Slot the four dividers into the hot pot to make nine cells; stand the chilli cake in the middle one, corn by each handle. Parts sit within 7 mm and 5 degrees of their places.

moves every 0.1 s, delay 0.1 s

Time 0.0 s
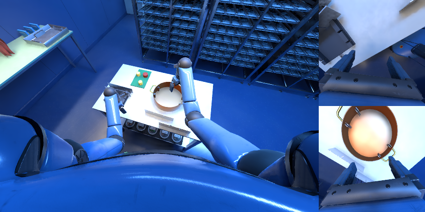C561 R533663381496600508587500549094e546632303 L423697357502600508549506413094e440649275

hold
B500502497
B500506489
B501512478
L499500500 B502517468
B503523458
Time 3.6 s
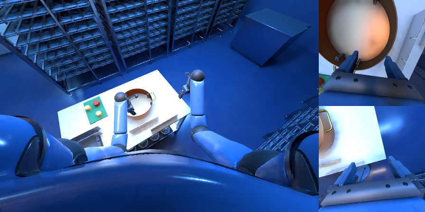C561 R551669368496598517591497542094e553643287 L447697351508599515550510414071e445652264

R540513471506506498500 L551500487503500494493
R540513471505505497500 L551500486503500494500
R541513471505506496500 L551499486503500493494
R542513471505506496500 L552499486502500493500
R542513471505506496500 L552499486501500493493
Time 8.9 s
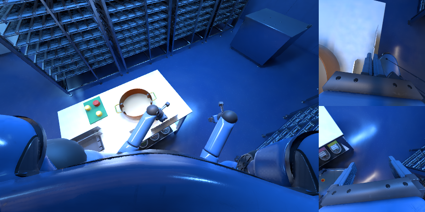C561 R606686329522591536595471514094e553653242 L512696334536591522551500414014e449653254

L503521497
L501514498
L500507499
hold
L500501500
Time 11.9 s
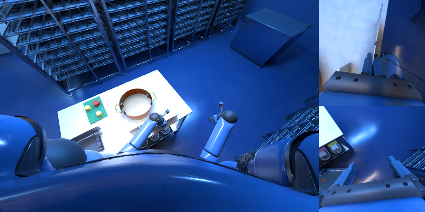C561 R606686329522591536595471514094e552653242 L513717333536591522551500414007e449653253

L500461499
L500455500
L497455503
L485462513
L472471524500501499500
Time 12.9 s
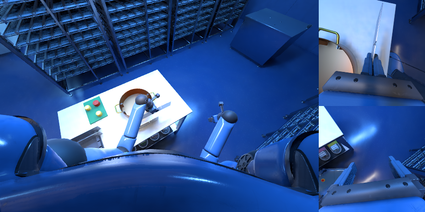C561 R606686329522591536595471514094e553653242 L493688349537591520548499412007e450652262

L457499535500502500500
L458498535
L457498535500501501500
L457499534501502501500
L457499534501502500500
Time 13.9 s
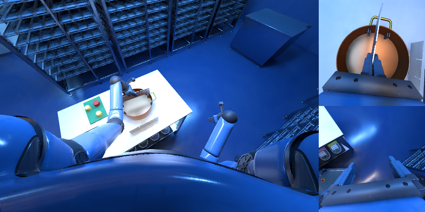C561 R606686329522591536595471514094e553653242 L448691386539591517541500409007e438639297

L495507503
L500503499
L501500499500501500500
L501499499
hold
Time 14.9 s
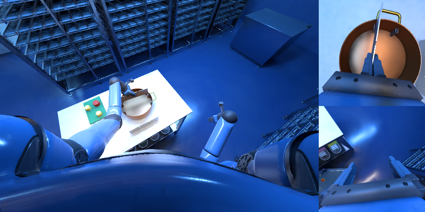C561 R606686329522591536595471514094e553653242 L444698389539591517540500408007e436637301

L500512500
L500512500
L500512500
L500513499
L500514499
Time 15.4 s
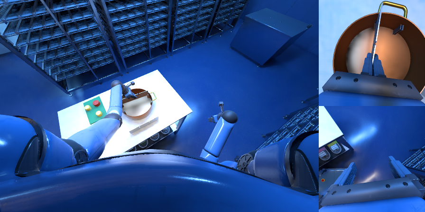C561 R606686329522591536595471514094e553653242 L444706389539591517540500409007e436636302

L500515499
L500515499
L500514499
L500511499
L500508499
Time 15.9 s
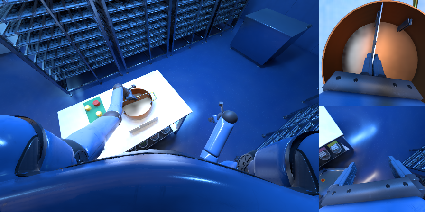C561 R606686329522591536595471514094e553653242 L444715389539591517540500409007e436634305

hold
hold
hold
L500499499500500500514
hold
hold
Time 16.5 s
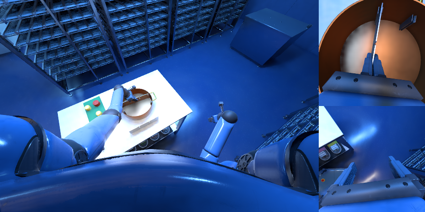C561 R606686329522591536595471514094e553653242 L444717389539591517540500409007e435632307

hold
hold
hold
L500493500
L500479500
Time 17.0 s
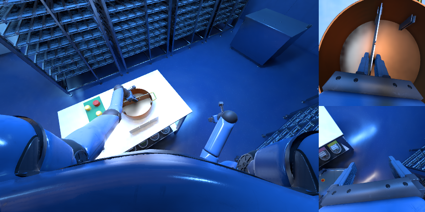C561 R606686329522591536595471514094e552653242 L444717389539591517540500409021e435632307

L501466498
L503456493
L508459481500499500504
L515472466
L520486454500498500508
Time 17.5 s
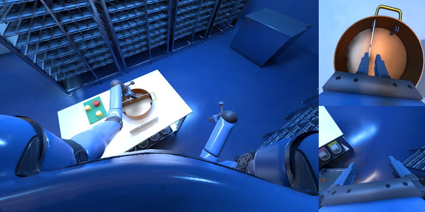C561 R606686329522591536595471514094e552653242 L445699385538591518541501409021e438640296

L522495450
L522499448499498499504
L522501449499498499500
L522501449499498499504
L522501449500498500500
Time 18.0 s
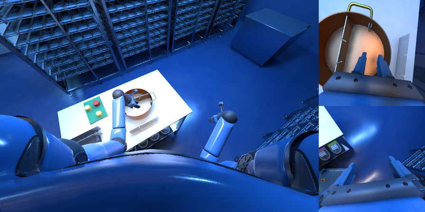C561 R606686329522591536595471514094e552653242 L456695359537591519545501411033e444651269

L522503449500498500505
L522505450499498499500
L519510457499498499500
L513517469
L507518482
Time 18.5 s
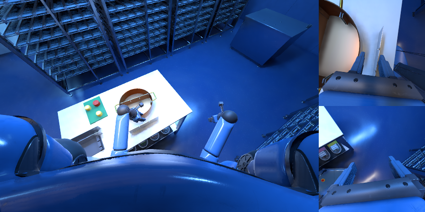C561 R606686329522591536595471514094e552653242 L468698333536591521549500413042e446653241

L503513492
L501507498
L500503500500500500500
hold
hold
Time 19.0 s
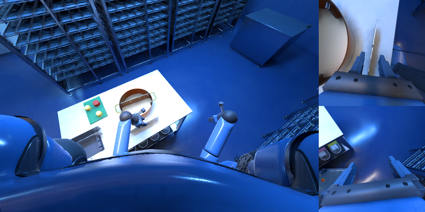C561 R606686329522591536595471514094e552653242 L470704327537591521549500413042e446652235

L500506500
L500513501500499500494
L500519501
L500522501500500500489
L500521500
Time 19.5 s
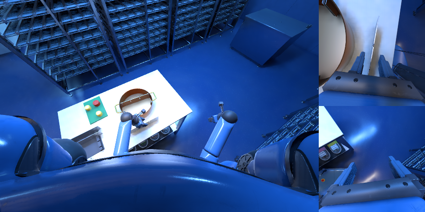C561 R606686329522591536595471514094e552653242 L470709328536591521550500413042e446652236

L500519500
L500514499
L500509499
L500505500
hold
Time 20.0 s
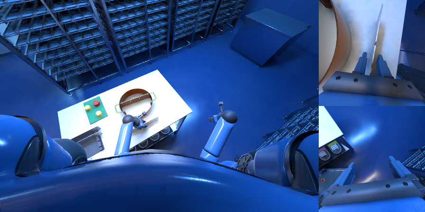C561 R606686329522591536595471514094e552653242 L470718328537591521549500413031e446652237

hold
L500499500500500500469
hold
hold
hold
hold
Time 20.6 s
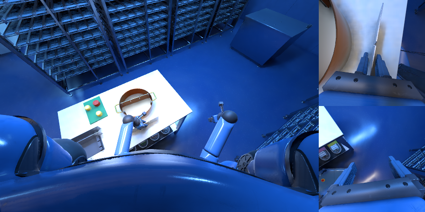C561 R606686329522591536595471514094e552653242 L470719328537591521549500413017e446652237

hold
hold
hold
L500492500
L500482500
L500472500
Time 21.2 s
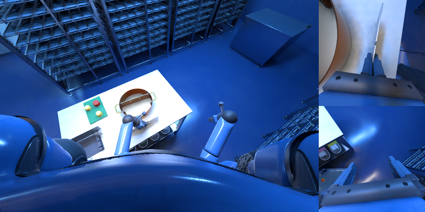C561 R606686329522591536595471514094e552653242 L470716328536591521549500413007e446652237

L500464499
L499459499
L499457502
L495460512500501499500
L490465523
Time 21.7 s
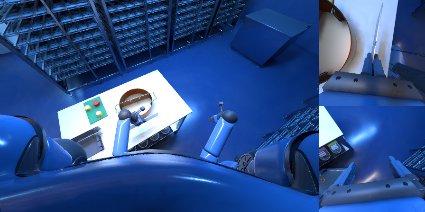C561 R606686329522591536595471514094e552653242 L470696329537591521549500413007e446652236

L485478536500502500500
L482491545500503500500
L481497548500503500500
L480499548501503501500
L480500547501503501500
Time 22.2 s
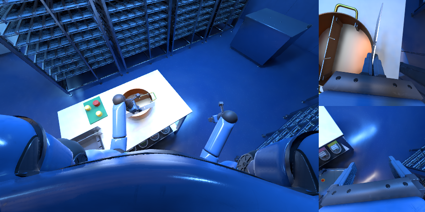C561 R606686329522591536595471514094e552653242 L461689350538591519545499411007e446653258

L481503544500503500500
L486509533500502500500
L491515520
L496513509
L499507502
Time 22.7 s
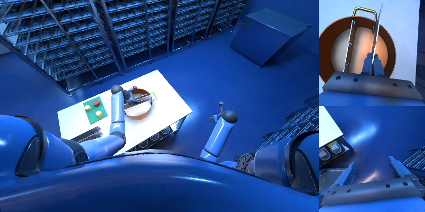C561 R606686329522591536595471514094e553653242 L453694368539591517541499409007e442648279

L500502499
hold
hold
hold
L500505500500501500500
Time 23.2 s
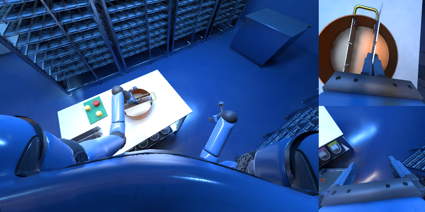C561 R606686329522591536595471514094e552653242 L453696369538591517541500409007e442648279

L501511500
L501513499
L500513499
L500513499
L500512500
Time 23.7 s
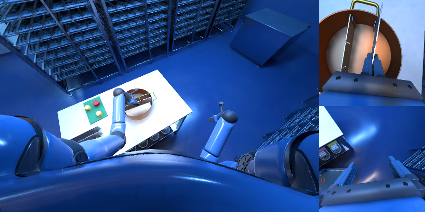C561 R606686329522591536595471514094e552653242 L453703369539591517540500409007e442648279

L500512500
L500513500
L500514500
L500516499
L499516499
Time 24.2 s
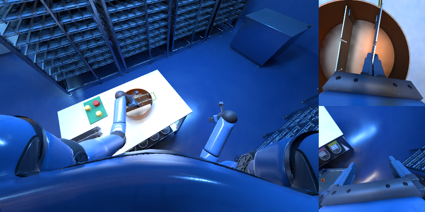C561 R606686329522591536595471514094e552653242 L453711369539591517540500409007e442648280

L499514499
L500510500
L500507500
L500503499
hold
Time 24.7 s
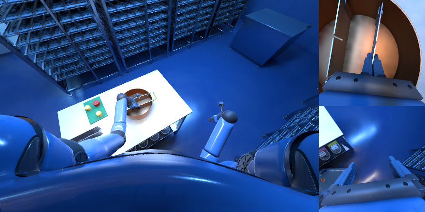C561 R606686329522591536595471514094e553653242 L453718369539591517540500409007e442647281

hold
hold
L500500500500500501515
L500500500500500501513
L500501499500500500500
hold
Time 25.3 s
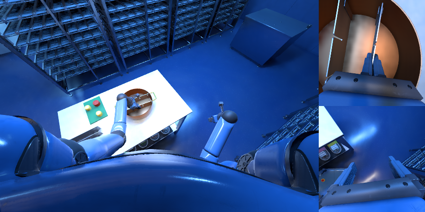C561 R606686329522591536595471514094e553653242 L453718369538591517540500409014e442648281

L500500500
hold
L500497500
L500487499
L499474499
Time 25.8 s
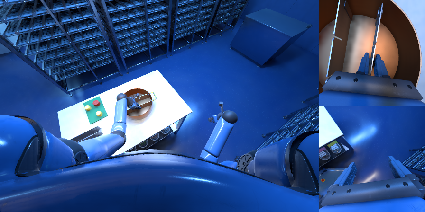C561 R606686329522591536595471514094e552653242 L453717369538591517540500409020e442648281

L497462498501500501500
L492456495503499502500
L479465486507498504500
L466479477510496507505
L458490471511495510500
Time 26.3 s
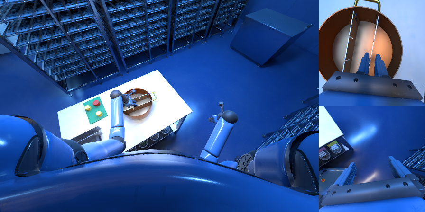C561 R606686329522591536595471514094e552653242 L446698364533591525542509410020e442650273

L455495470510495512500
L454498470508495514500
L454500470506495515504
L454501469504495516500
L454500469501495517500
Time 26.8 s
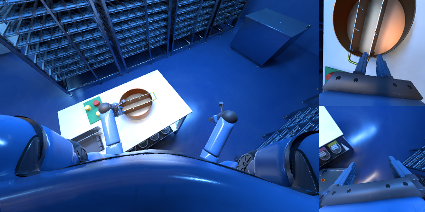C561 R606686329522591536595471514094e553653242 L422696348508591541545534417029e446653252

L453500468499495517500
L452501466497494516504
L453501465494494516500
L454500465491495515500
L454500465489495513500
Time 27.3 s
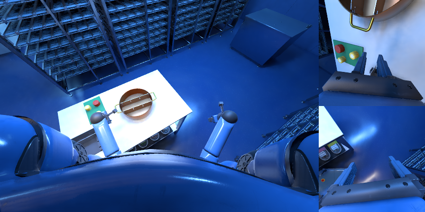C561 R606686329522591536595471514094e552653242 L397696330477591536541542419033e451653242

L455501465488494512504
L455501464486494510500
L455501463484495507500
L456500463484495505500
L457501463483495503505
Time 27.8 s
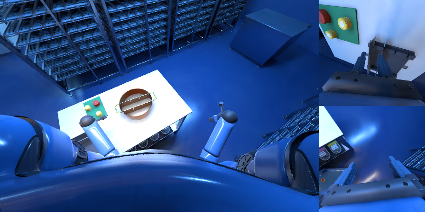C561 R606686329522591536595471514094e552653242 L373696310459591510543529414037e450653245

L458503464483494500500
L460505465484494498500
L467508470487496497500
L476511478490497497500
L486510487494498498500
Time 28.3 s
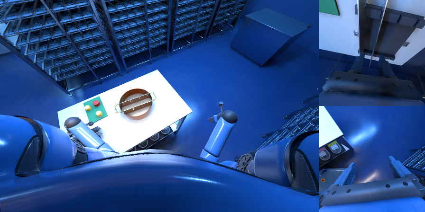C561 R606686329522591536595471514094e553653242 L353698293462591482551505414042e440653255

L495507494
L499503498499500500500
hold
hold
hold
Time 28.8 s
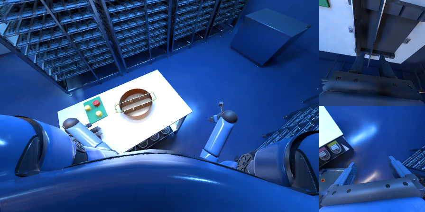C561 R606686329522591536595471514094e552653242 L351701290463590478552500415042e437652257

L500507501
L500514501500500499494
L500520501
L500522500500500500489
L501522500
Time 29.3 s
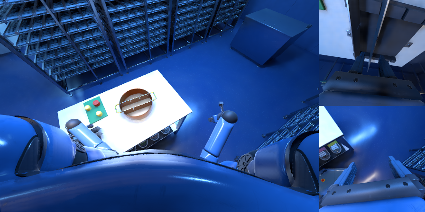C561 R606686329522591536595471514094e552653242 L351708291464591478552500415041e437652257

L501520500
L500515500
L500510500
hold
hold
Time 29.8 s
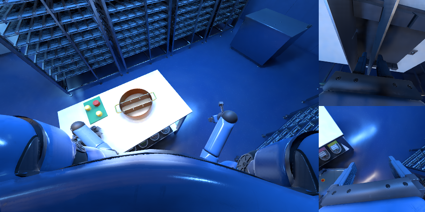C561 R606686329522591536595471514094e552653242 L351716291464591478552500415031e436652257

L500500500500500500469
hold
hold
hold
hold
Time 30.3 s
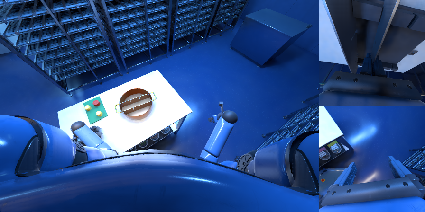C561 R606686329522591536595471514094e552653242 L351716291464591478552500415007e436652257

hold
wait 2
L500490500
L500480500
L500469500
L501461500
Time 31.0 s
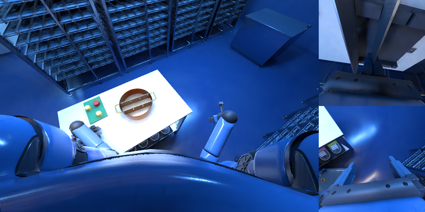C561 R606686329522591536595471514094e553653242 L351713291464591478552500414007e437652257

L503456502500502500500
L507456507500504500500
L517467518500510500500
L526480528500516500500
L531489532500518500500
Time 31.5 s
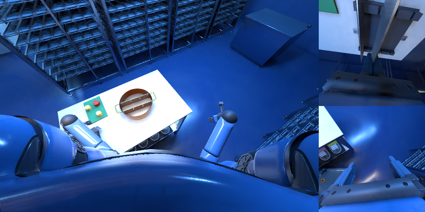C561 R606686329522591536595471514094e553653242 L355692295463591481545500411007e438653257

L532493532500518500500
L532496533500519500500
L531498533500519500500
L531499533501519500500
L532499533501519500500
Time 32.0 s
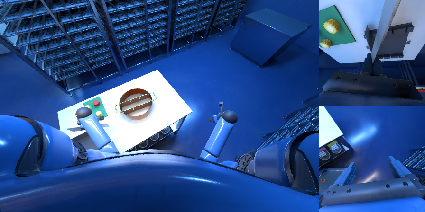C561 R606686329522591536595471514094e552653242 L372689312458591495511500401007e444653253

L533499532500518500500
L532499532500518500500
L532499533501519500500
L533499533501519500500
L533499533500519499500
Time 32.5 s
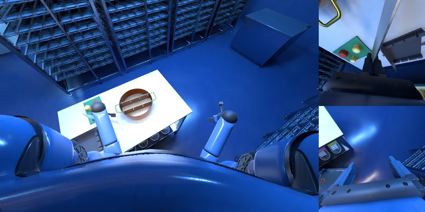C561 R606686329522591536595471514094e553653242 L389689330458590510477500403007e445653253

L533499533500519499500
L533498533500519500500
L533498533501519500500
L533499532501518500500
L533499532500518500500
